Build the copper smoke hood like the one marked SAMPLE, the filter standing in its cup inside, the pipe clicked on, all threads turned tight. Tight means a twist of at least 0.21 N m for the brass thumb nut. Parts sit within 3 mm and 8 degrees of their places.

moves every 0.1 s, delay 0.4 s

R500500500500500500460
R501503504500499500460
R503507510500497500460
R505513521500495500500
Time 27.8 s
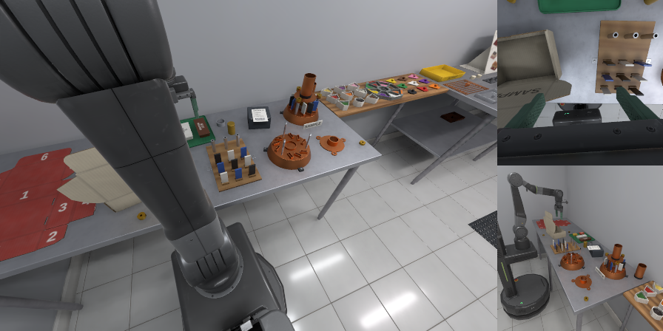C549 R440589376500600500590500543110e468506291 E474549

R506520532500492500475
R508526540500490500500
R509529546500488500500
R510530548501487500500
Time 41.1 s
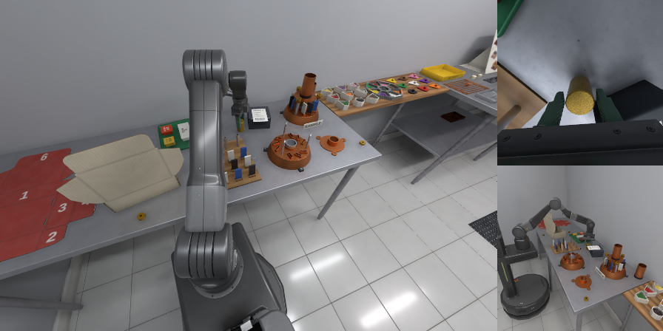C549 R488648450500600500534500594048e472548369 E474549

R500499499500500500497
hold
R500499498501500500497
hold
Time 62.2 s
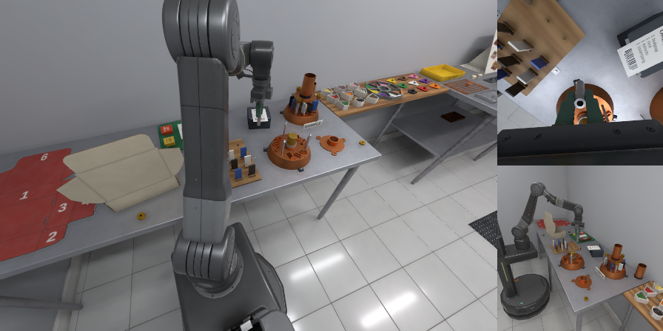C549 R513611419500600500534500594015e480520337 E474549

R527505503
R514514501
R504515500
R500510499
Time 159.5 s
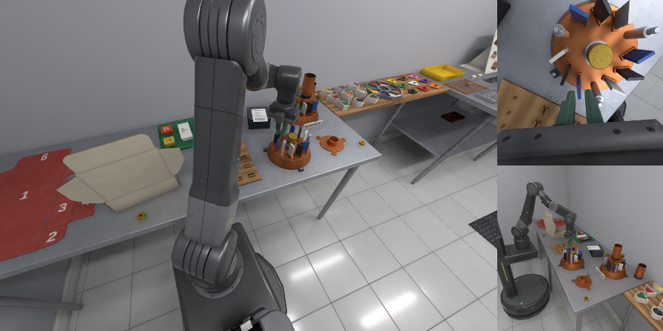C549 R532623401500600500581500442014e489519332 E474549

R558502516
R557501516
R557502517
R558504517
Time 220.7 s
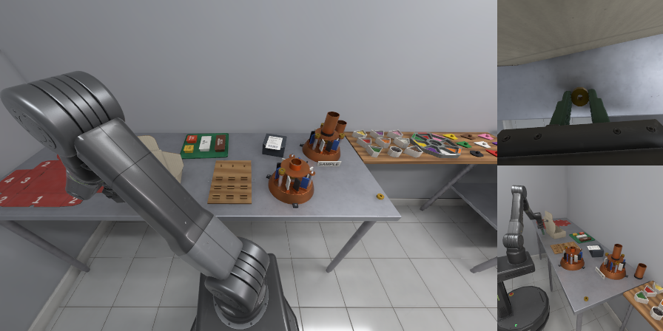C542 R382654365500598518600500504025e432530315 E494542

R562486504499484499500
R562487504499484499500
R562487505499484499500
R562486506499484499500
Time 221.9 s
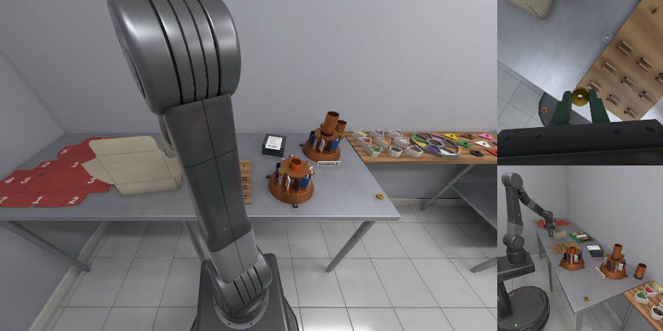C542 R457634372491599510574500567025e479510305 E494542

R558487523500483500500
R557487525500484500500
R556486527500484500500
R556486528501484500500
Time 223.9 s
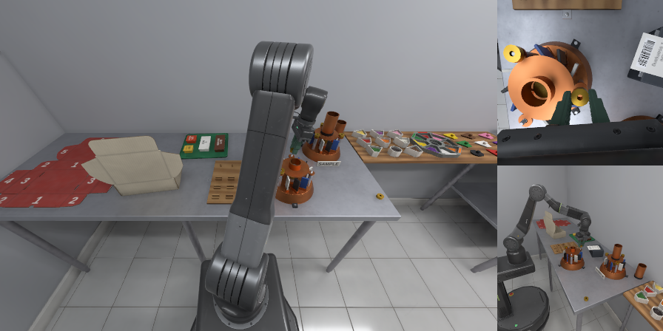C542 R547623410482598499492500600025e512524340 E494542

R497498499
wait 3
R499503498
R499507498
R499507499
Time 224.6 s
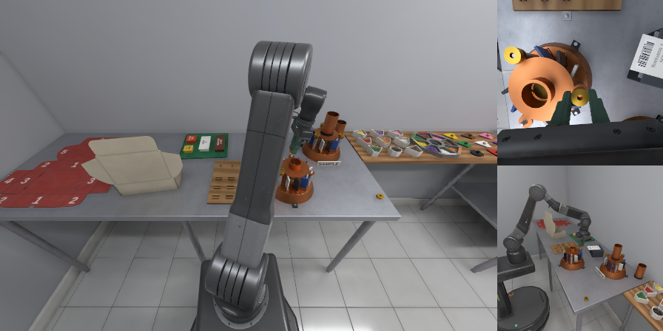C542 R547622410482598499492500600025e512524340 E494542

R499505499
R499505499
R499505498
R499504499
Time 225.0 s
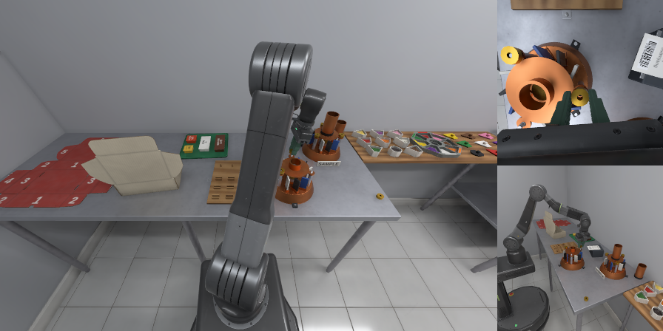C542 R546625410482598499492500600025e512525340 E494542

hold
hold
R499500499500500500510
R498500499500500500509
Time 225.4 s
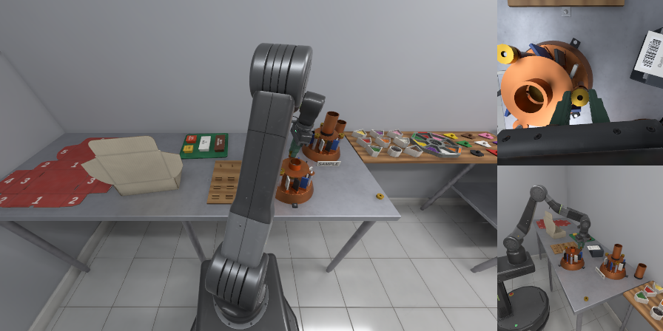C542 R547627410483598499492500600025e512525341 E494542

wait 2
R500499498501495499500
R500499498502487498500
R499499499504479496500
R499499499505473494500
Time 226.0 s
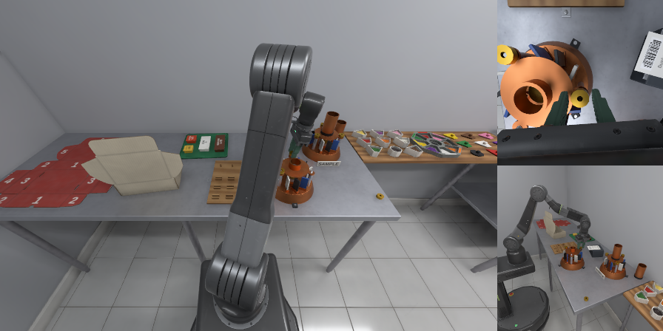C542 R546627410483598499492500600034e512525341 E494542

R499499499504469493500
R500499499503467492500
R500499499502471493500
R499499499502477495500
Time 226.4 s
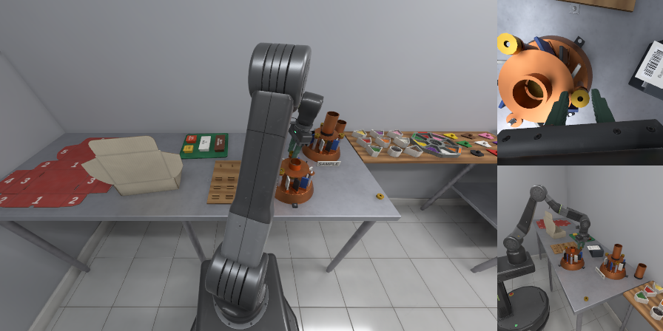C542 R546627410486599499474497597034e511525341 E494542

R499499499501486497490
R500499499500494498500
hold
hold
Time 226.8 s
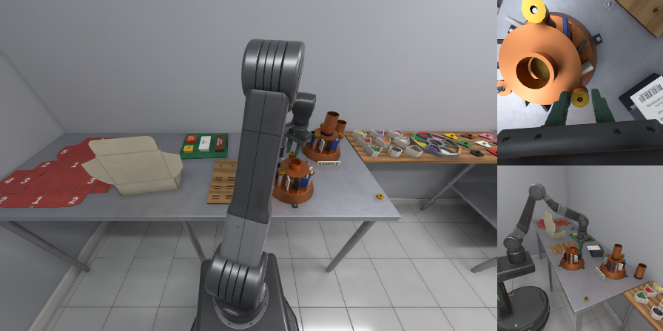C542 R547627410497600499433498574034e508523339 E494542

hold
hold
R499499499500510500500
R499499499500526500500
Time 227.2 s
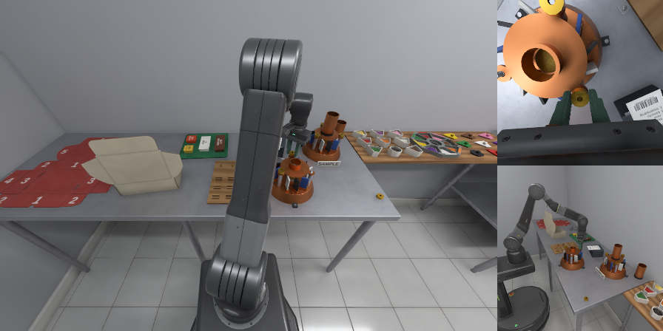C542 R547627410500600500424500564026e507523339 E494542

R499499499501541500500
R499499499501551500500
R499499499500557500500
R499499499500559500500
R499499499500558500500
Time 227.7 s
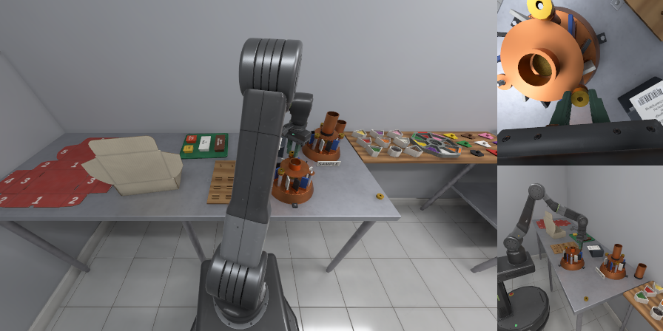C542 R547627410500600500437500577026e507523339 E494542

R499499499500558500500
R499499499500559500500
R499499499500559500500
R499499499500558500500
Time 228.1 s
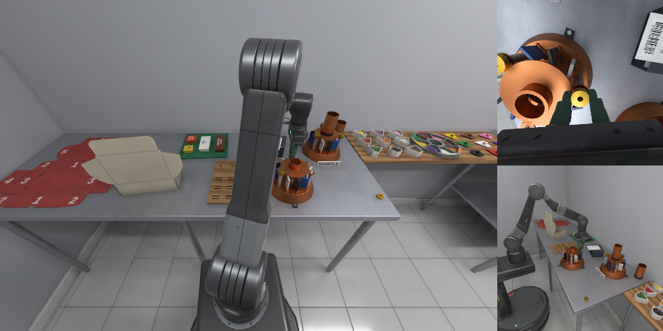C542 R547627410500600500525500597026e507523339 E494542

R498499499501558500500
R498499499501559500500
R498499498500559500500
R498499498500558500500
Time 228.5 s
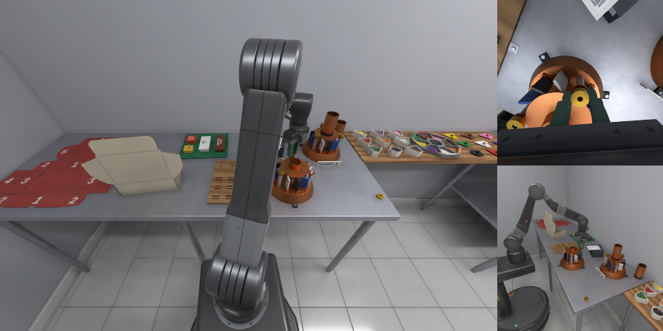C542 R547627410500600500585500552026e507523339 E494542

R498499498500558500500
R498499499500558501500
R498499499500559501500
R498499499500559500500
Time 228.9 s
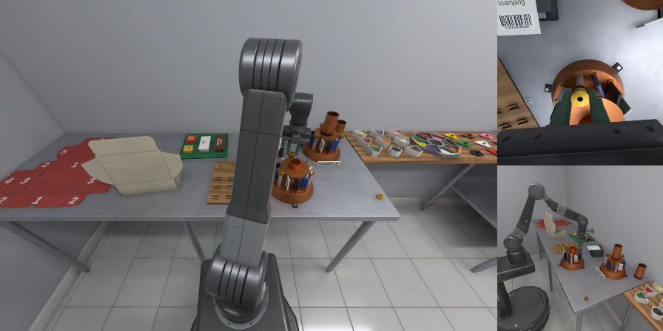C542 R547627410500600500590500456026e507523339 E494542

R498500499500558500500
R498499499500558500500
R498499499500559500500
R498499499501559500500
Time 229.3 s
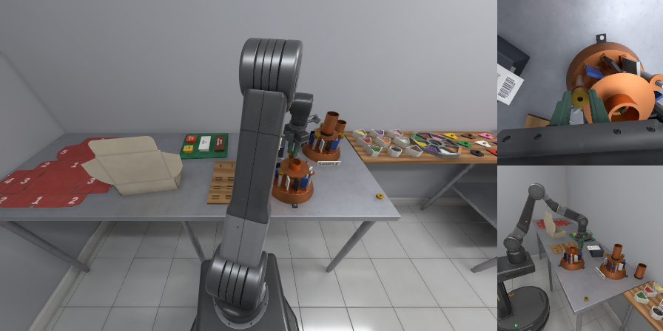C542 R547627410500600500523500403026e507523339 E494542

R498499499501558500500
R498499499500554500500
R498499499500548500500
R498499499501533500500
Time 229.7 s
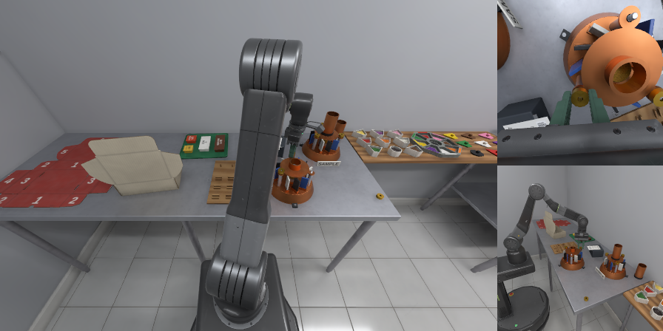C542 R547628410500600499449500414026e507523339 E494542

R498499499501515500500
hold
hold
R498499499500500500508
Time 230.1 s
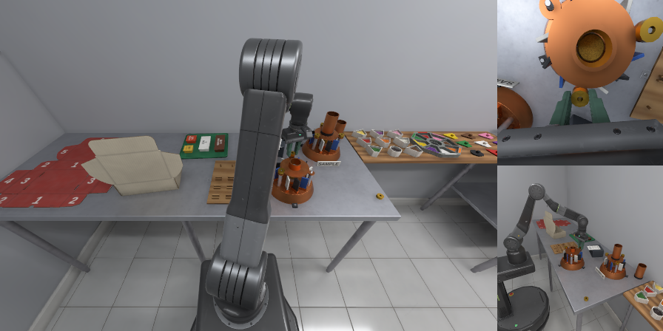C542 R547628410500600500402500478026e507523339 E494542

hold
hold
hold
R500499499500496500500
R500499499500482500500
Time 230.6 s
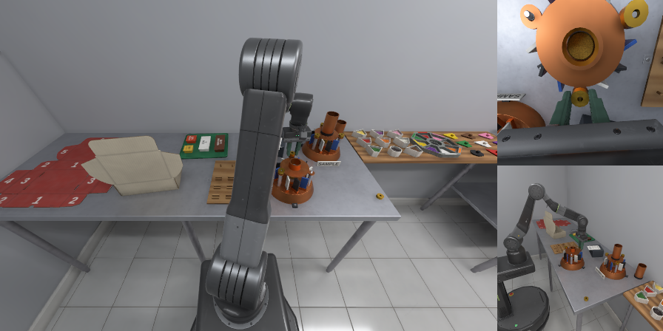C542 R547628410500600500400500492026e507523339 E494542

R499500499500466500500
R499499499500453500500
R500499499500445500500
R500499499500442500500
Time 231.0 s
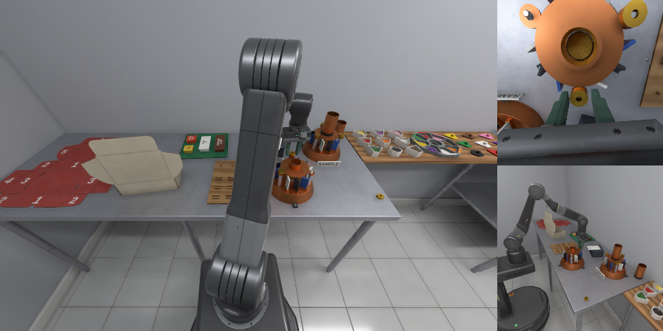C542 R547628410500600500401500490034e507523339 E494542

R499499498500442500500
R499499498500442500500
R499499499500442500500
R500499499500441500500
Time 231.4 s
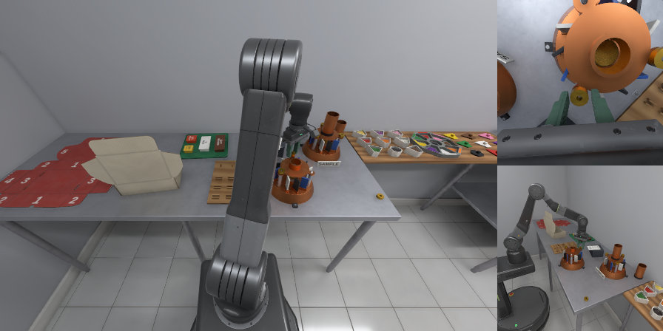C542 R547628410500600500428500431034e507523339 E494542

R500499499500441500500
R499499499500442500500
R499499499500442500500
R499499499500441500500
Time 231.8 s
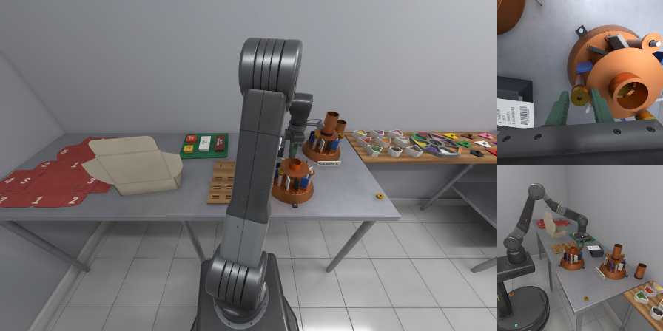C542 R547628410500600500507500400034e507523339 E494542

R500499499500441500500
R500500499500442500500
R499500499500442500500
R499499499500441500500
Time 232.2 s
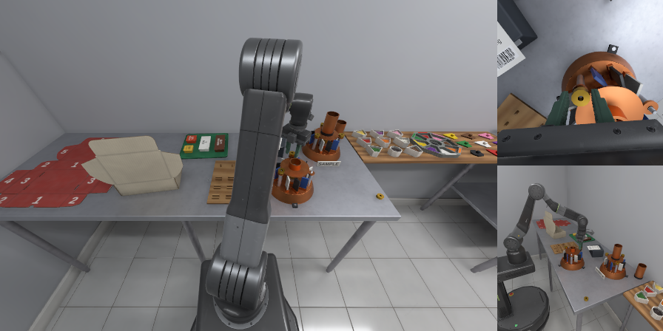C542 R547628410500600500588500452034e507523339 E494542

R499498498500441500500
R500499498500442500500
R500499499501442500500
R499499499501442500500
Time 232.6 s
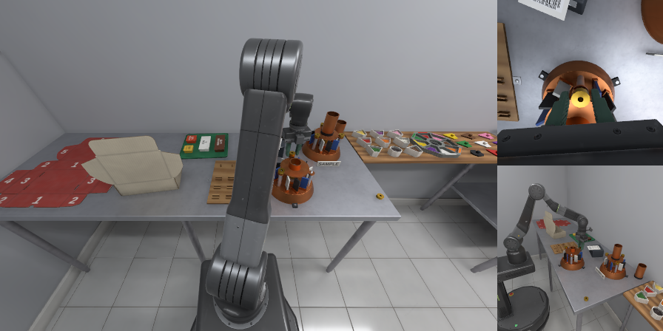C542 R547628410500600500596500527034e508523339 E494542

R499499499500441499500
R499499499500441499500
R499499499500443500500
R500499499500449500500
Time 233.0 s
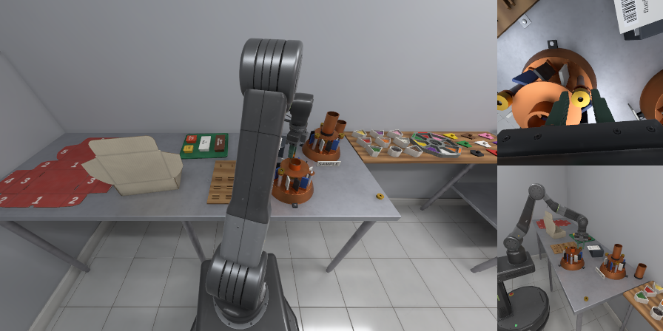C542 R547628410499600500529500596034e508523339 E494542

R500499499500458500490
R499499499500476500500
hold
R499499499501499500500
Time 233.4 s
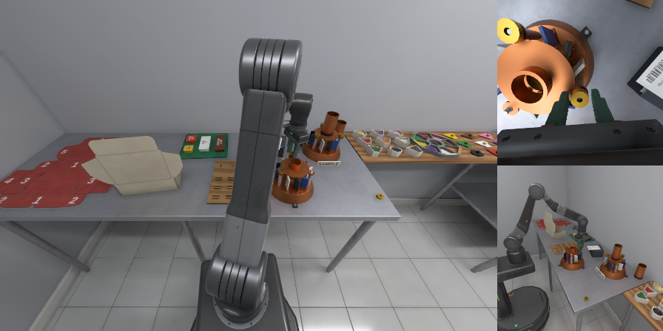C542 R547628410500600500454500589034e507523339 E494542

R499499499501503500500
R499499499500517500500
R499499499500534500500
R499499499501547500500
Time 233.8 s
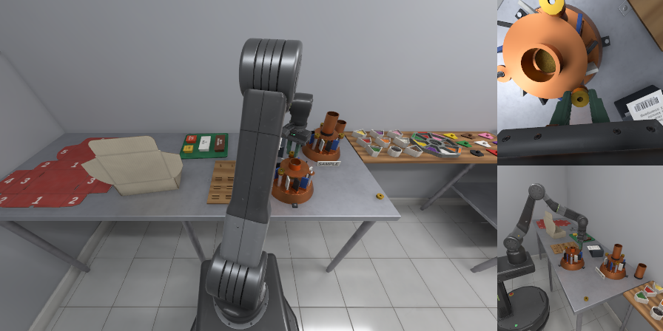C542 R547628410500600500423500564025e507523339 E494542

R499499499501555500500
R499499499500558500500
R499499499500559500500
R499499499500559500500
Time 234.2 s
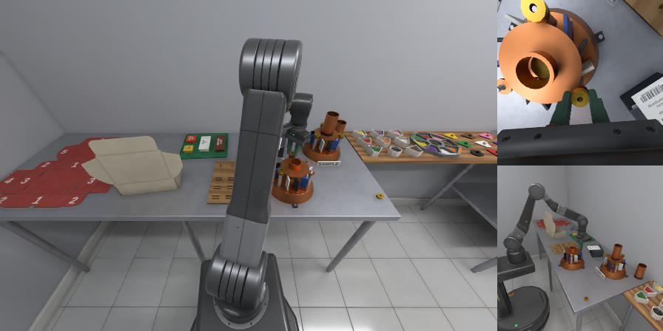C542 R547628410500600500442500582026e507523339 E494542

R499499499500558500500
R499499499501558500500
R499499499501559500500
R499499498500559500500
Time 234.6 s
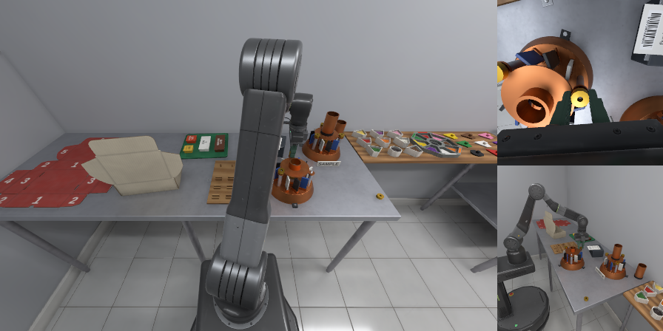C542 R547628410500600500535500594025e507523339 E494542

R499499498500558500500
R498499498500558500500
R498499498500559500500
R498499498500559500500
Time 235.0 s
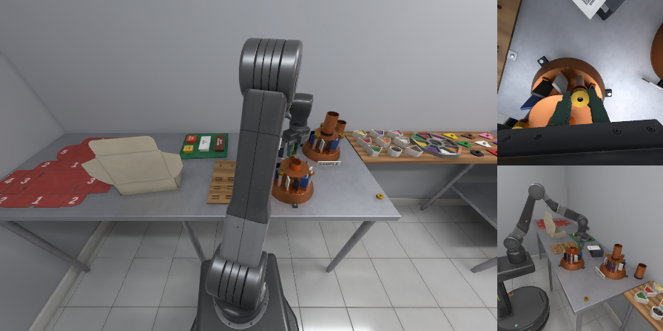C542 R547628410500600500595500532026e507523339 E494542

R498499498500559501500
R498499498500558501500
R498499499500558500500
R498499499500559500500
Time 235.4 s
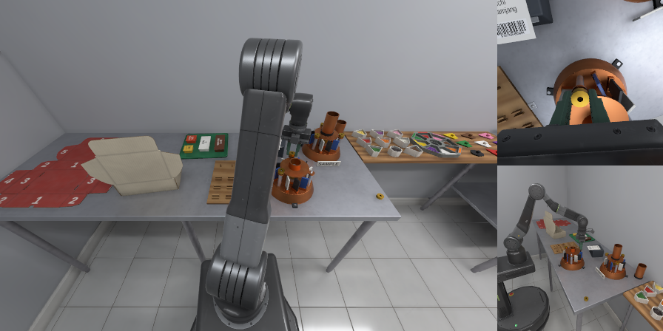C542 R547628410500600500585500447025e507523339 E494542

R498499499500559500500
R498499499500558500500
R498499499500558500500
R498499499501559500500
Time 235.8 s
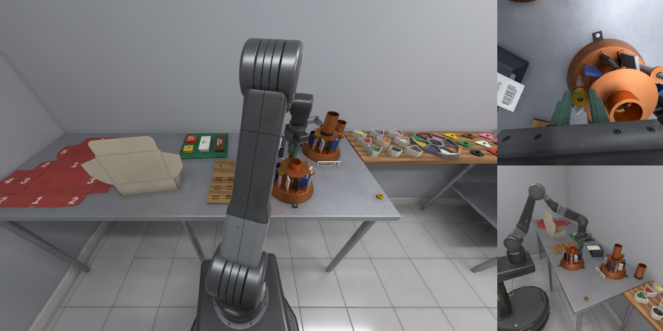C542 R547628410500600500524500403026e507523339 E494542

R498499499501558500500
R498499499500551500500
R498499499500542500500
R498499499500524500500
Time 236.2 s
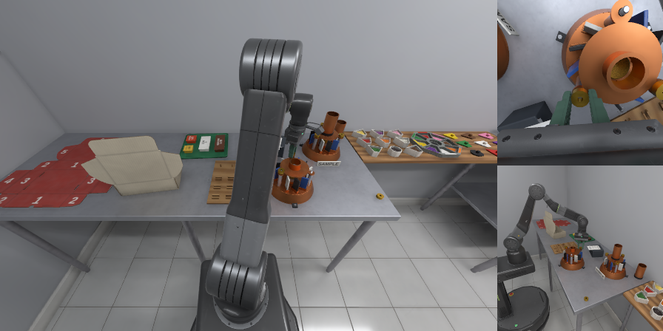C542 R547628410500600500440500420025e507523339 E494542

R498499499500508500500
hold
hold
R498499499501499500508
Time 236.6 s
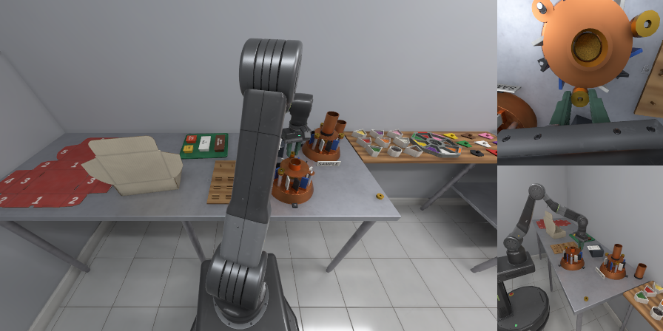C542 R547628409500600500401500484026e507523339 E494542

hold
hold
hold
R499499499500497500500
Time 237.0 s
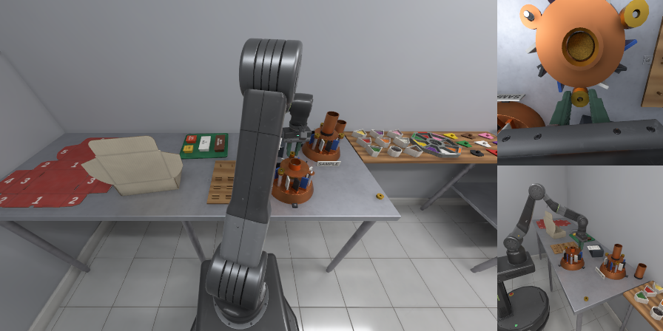C542 R547628409500600500400500492026e507523339 E494542

R500499499500483500500
R500499499500466500500
R500499499500453500500
R499499499500445500500
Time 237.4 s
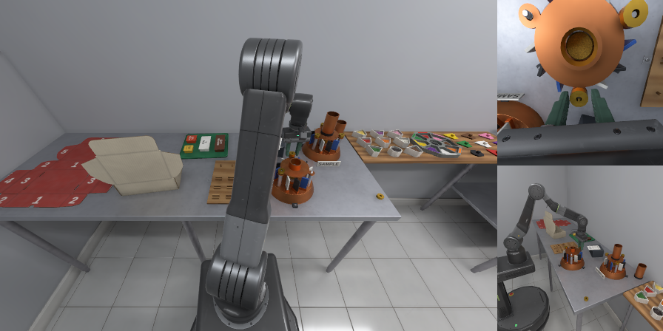C542 R547628410500600500401500490033e507523339 E494542

R499499499500442500500
R499499499500442500500
R500499499500442500500
R500499499500441500500
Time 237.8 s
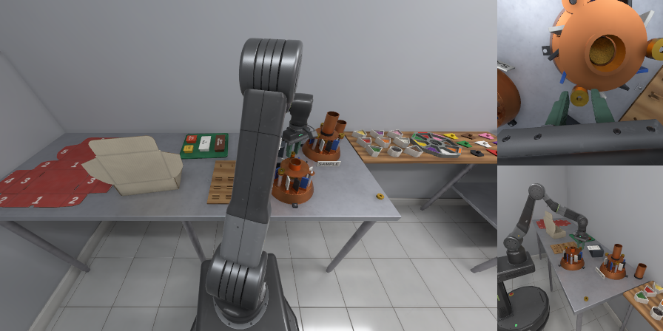C542 R547628410500600500420500439033e507523339 E494542

R499499498500441500500
R499499498500442500500
R499499499500442500500
R500499499500441500500
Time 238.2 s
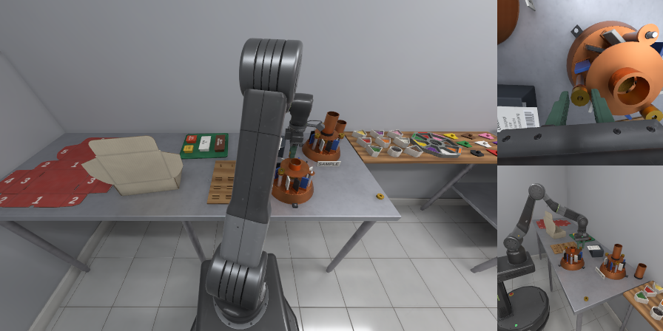C542 R547628410500600500496500400033e507523339 E494542

R499499499500441500500
R499499499500442500500
R499499499500442500500
R500499499500441500500
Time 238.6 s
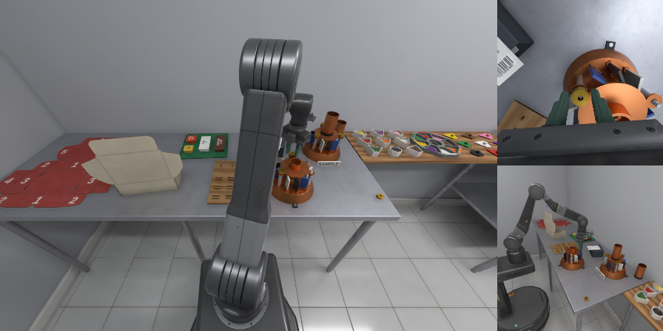C542 R547628410500600500575500434033e507523339 E494542

R500499499500441500500
R499500499500442500500
R499499499501442500500
R499499498501442500500
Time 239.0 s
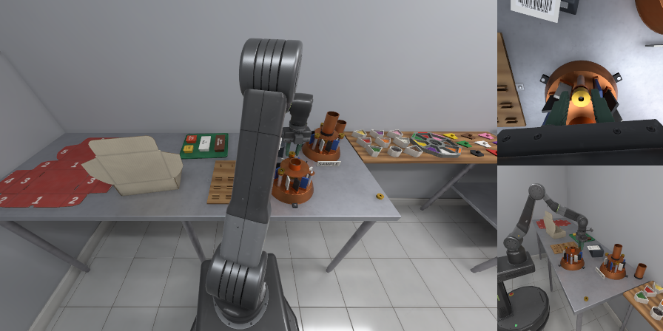C542 R547628410500600500596500528033e508523339 E494542

R500499498500442500500
R500499499500441500500
R499499499500441500500
R499499499501443500500
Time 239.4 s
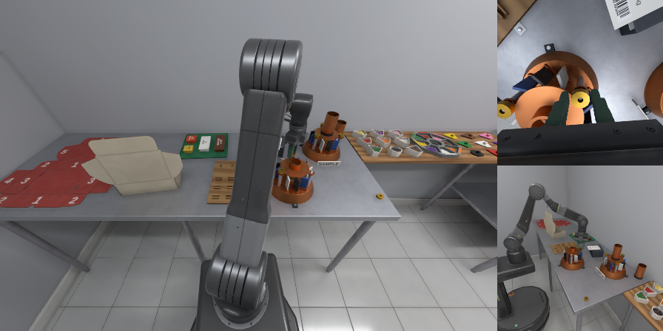C542 R547628410500600500549500587033e508523339 E494542

R499499499501449500500
R500499499500458500490
R500499499500476499500
R499499499500492500500
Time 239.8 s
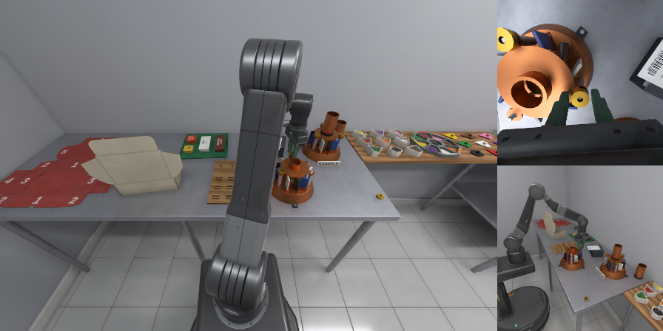C542 R547628410500600500454500589033e508523339 E494542

hold
hold
hold
R499499499501503500500
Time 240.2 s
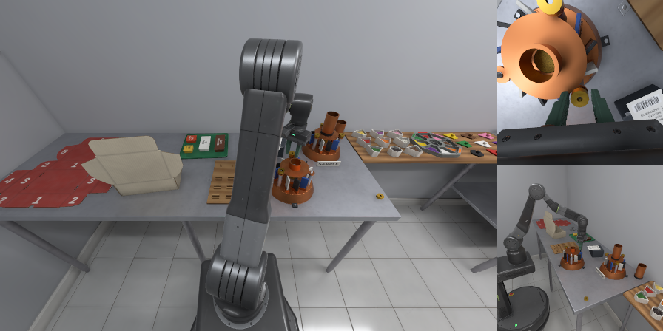C542 R547628410500600500423500564033e507523339 E494542

R499500499501517500500
R499500499500534500500
R499500499500547500500
R499500499500555500500
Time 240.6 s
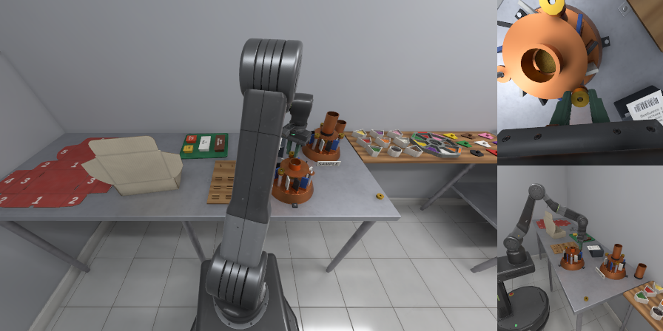C542 R547628409500600500424500564025e507523339 E494542

R499500499500558500500
R499500499500559500500
R499500499500559500500
R499500499500558500500
